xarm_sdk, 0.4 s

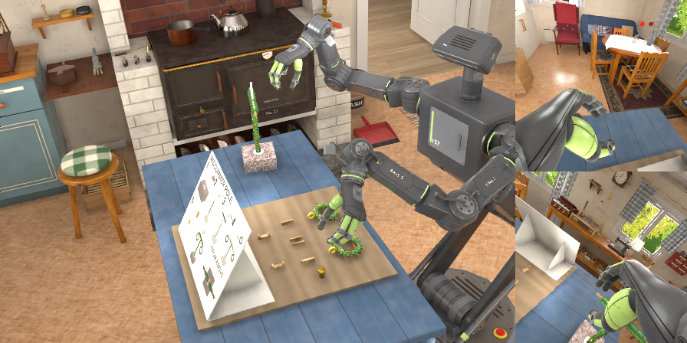R 447 -400 358, 32 9 -94, 95 -3 32, 39, tips 15 20 124, 24 75 125, 6 75 125, -10 40 66, -21 39 59. L 679 204 251, 68 -8 -73, -11 -99 1, 46, tips 15 -16 125, 24 -78 126, 6 -78 125, -10 -40 66, -21 -39 59. Base. Camera 1279 1166 1199, -34 -76 -55, -88 46 -9
right.set_servo_cartesian([447.1, -400.3, 358.1, 161.3, -5.6, 89.8])
right.set_gripper_position(349)
right.move_thumb(15.3, 20.2, 123.8)
right.move_index(23.6, 74.6, 124.9)
right.move_middle(6.4, 74.7, 124.7)
right.move_ring(-9.8, 39.9, 65.7)
right.move_little(-20.9, 39.5, 59.0)
left.set_servo_cartesian([679.0, 204.0, 250.7, 178.9, -42.9, -5.3])
left.set_gripper_position(409)
left.move_thumb(15.1, -16.3, 124.5)
left.move_index(23.9, -77.5, 125.6)
left.move_middle(6.2, -77.5, 125.4)
left.move_ring(-9.8, -40.2, 65.8)
left.move_little(-21.5, -39.3, 59.3)
base.move(0.0, 0.0, 0.0)

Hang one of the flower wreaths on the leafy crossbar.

right.set_servo_cartesian([449.3, -308.9, 312.1, 164.0, -3.3, 98.8])
right.set_gripper_position(385)
right.move_thumb(15.2, 17.3, 124.3)
right.move_index(23.7, 76.3, 124.9)
right.move_middle(6.4, 76.6, 125.1)
right.move_ring(-9.9, 39.8, 65.7)
right.move_little(-21.3, 39.5, 59.7)
left.set_servo_cartesian([679.0, 204.1, 251.2, 178.9, -43.0, -5.3])
left.set_gripper_position(410)
left.move_thumb(15.2, -16.2, 124.5)
left.move_ring(-9.8, -40.3, 65.9)
left.move_little(-21.3, -39.5, 59.1)
base.move(-0.2, -0.2, 0.0)
